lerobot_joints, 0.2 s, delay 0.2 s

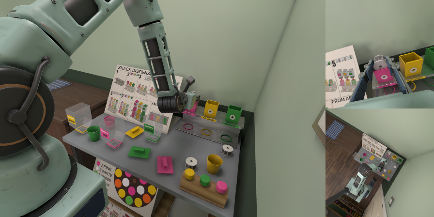R joints -4 52 -20 121 -13 -69 18, 676 -91 199, 96 0 -26, 0 -100 -1, 42. Torso joints 389. Base. Camera -32 -270 506, 80 37 -48, 45 -89 5
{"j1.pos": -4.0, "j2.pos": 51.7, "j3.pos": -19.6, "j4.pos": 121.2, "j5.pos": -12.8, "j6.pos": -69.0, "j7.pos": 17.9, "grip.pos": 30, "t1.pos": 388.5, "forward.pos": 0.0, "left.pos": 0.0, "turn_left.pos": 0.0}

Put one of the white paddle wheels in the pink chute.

{"j1.pos": -4.0, "j2.pos": 51.7, "j3.pos": -19.6, "j4.pos": 121.2, "j5.pos": -12.8, "j6.pos": -69.0, "j7.pos": 17.9, "grip.pos": 42, "t1.pos": 388.5, "forward.pos": 0.0, "left.pos": 0.0, "turn_left.pos": 0.0}
